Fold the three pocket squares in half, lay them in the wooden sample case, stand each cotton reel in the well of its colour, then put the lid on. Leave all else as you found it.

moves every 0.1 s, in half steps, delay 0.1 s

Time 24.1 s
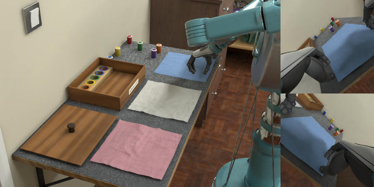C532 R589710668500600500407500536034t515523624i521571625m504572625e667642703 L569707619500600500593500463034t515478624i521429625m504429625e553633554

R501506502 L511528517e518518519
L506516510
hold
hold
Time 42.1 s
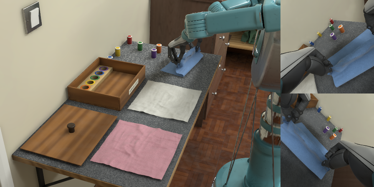C532 R570704675510599496410511543000t516541625i521554624m505549626e652645701 L543703637511599495590489457000t514458624i523449626m505450625e553627559

R486518508499502496500 L479524513500502496500
R488518507499502496500 L481522512
R490518508499502498500e486502497 L483522511499502498500e514524509
R492516507499502498500 L487520510499504496500e516528507
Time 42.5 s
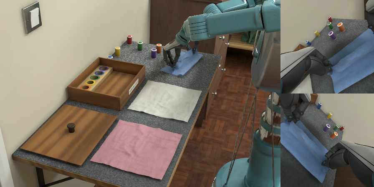C532 R567708676512599495411513544000t516541625i521554624m505549626e649646699 L540707639512599495589487456000t514458624i523449626m505450625e556631561

R493514505499502498500 L490518506e513524506
R494506502 L493510503
R498502501
hold
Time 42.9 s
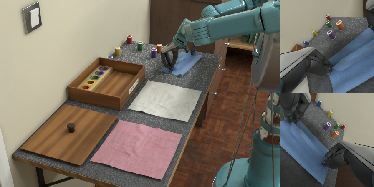C532 R566710677513599495412514545000t516541625i521554624m505549626e648647699 L538710640514599495588485455000t514458624i523449626m505450625e558634562

L500500500
hold
Rt501515494i500495498m500495497 Lt504474487i496520490m500507496
Rt500500498i500505500m499507499 Lt502493495i498504497m500494499
Rt500484500i500516501m499517501 Lt501516500i500484500m500485500
Rt499478500i500519501m500520500 Lt501524501i500478500m500480501
Rt499479501i500515501m500515500 Lt502526501i499479499m500484500
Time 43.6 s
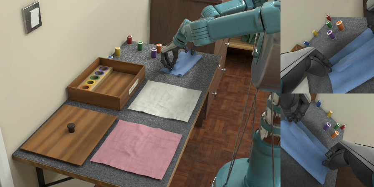C532 R566710677513599495412514545020t516530625i521567625m504564626e648647699 L538710640513599495588485455016t515468624i522437626m504438625e558634562

Rm500511499 Lt500514500i499487499m500487500
Rt500496500 Lt500504500i499495500m500493500
Li500499501m500497501
hold
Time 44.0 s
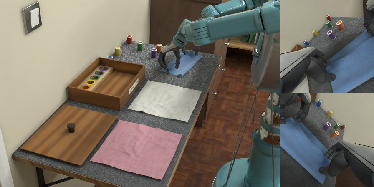C532 R566710677513599495412514545040t515519625i521574626m504574625e648647699 L538710640514599495588485455041t515482624i521425625m504426625e558634562

Lt500499500i500501500
hold
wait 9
R500488500 L500486500e499502492
R500476500503502501500 L500470500501500502500e494502485
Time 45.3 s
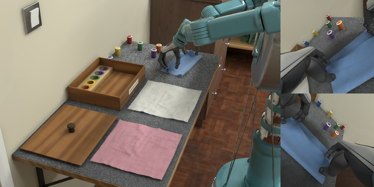C532 R566709677513599495412514545040t515519625i521574626m504575625e648646699 L538709640513599495588486455040t515481624i521426625m504426626e557634561

R499466498 L500464496501500504500
R500466496501500504500 L500464494502500506500
R502464493502498506500 L500462489502498506500
R504466488502498506500 L503464481502498506500
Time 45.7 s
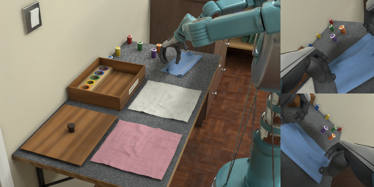C532 R567702676511599496411511545040t515519625i521574626m504575625e649645701 L538701638510599496589490455040t515481624i521426625m504426626e554632557

R505468481503496507500 L508468471503496507500
R507472474503494507500 L511472461503494507500
R510476470503492507500 L513476456503492507500
R511480468503492507500 L514482454503490507500
